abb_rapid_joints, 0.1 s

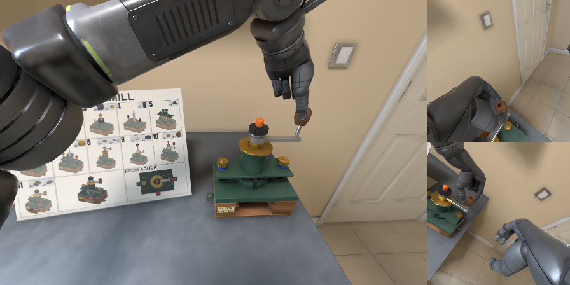R joints 159 62 -84 99 -77 110 -140, 403 -322 303, 0 0 -100, 100 1 0, 36, tips 15 21 124, 23 72 125, 6 72 126, -10 40 66, -21 39 60. L joints 138 -1 -84 61 106 -69 48, 524 -186 252, -15 -31 -94, -88 47 -2, 13, tips 14 -28 124, 15 -66 125, 7 -45 62, -10 -43 56, -22 -41 51. Torso joints 130. Base. Head 0 17. Camera 218 -3 363, 85 0 -52, 0 -100 0
T_ROB_R: MoveAbsJ [159.2,61.5,-83.7,99.0,-77.5,110.2,-140.2], vmax, fine, tool0;
T_ROB_R: g_MoveTo 35.6;
T_ROB_R: Set_thumb [14.9,21.5,124.2];
T_ROB_R: Set_index [23.4,72.0,125.0];
T_ROB_R: Set_middle [6.1,72.3,125.8];
T_ROB_R: Set_ring [-10.0,40.5,65.9];
T_ROB_R: Set_little [-21.4,39.0,59.8];
T_ROB_L: MoveAbsJ [138.5,-1.3,-83.7,61.2,106.3,-69.1,48.2], vmax, fine, tool0;
T_ROB_L: g_MoveTo 12.8;
T_ROB_L: Set_thumb [14.1,-27.9,124.0];
T_ROB_L: Set_index [14.8,-66.4,125.1];
T_ROB_L: Set_middle [6.5,-44.9,62.4];
T_ROB_L: Set_ring [-10.1,-43.0,55.8];
T_ROB_L: Set_little [-21.7,-41.5,51.1];
Set_torso [130.4];
Set_base [0.0,0.0,0.0];
Set_head [-0.1,17.0];

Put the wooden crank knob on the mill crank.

T_ROB_R: g_MoveTo 35.4;
T_ROB_R: Set_thumb [14.7,21.8,124.4];
T_ROB_R: Set_ring [-10.1,40.5,65.2];
T_ROB_R: Set_little [-20.6,38.8,59.9];
T_ROB_L: MoveAbsJ [138.1,-1.1,-83.9,62.0,105.9,-68.7,48.6], vmax, fine, tool0;
T_ROB_L: g_MoveTo 0.0;
T_ROB_L: Set_thumb [14.3,-38.9,121.1];
T_ROB_L: Set_index [16.4,-55.9,122.4];
T_ROB_L: Set_middle [6.5,-44.4,62.7];
T_ROB_L: Set_ring [-10.4,-42.5,55.9];
T_ROB_L: Set_little [-21.1,-41.0,51.6];
Set_base [0.0,-0.1,0.0];
Set_head [0.0,17.2];
